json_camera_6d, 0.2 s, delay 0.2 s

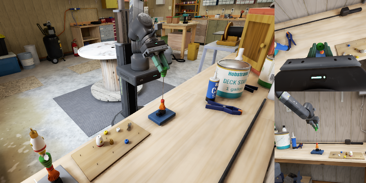R 114 -100 660, 42 90 -13, -82 31 -49, 27. Camera 495, -4 -88 -48
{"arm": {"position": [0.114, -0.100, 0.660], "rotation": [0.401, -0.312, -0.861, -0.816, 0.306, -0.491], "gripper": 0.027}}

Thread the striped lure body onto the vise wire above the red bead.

{"arm": {"position": [0.117, -0.056, 0.684], "rotation": [0.400, -0.312, -0.862, -0.817, 0.305, -0.490], "gripper": 0.022}}
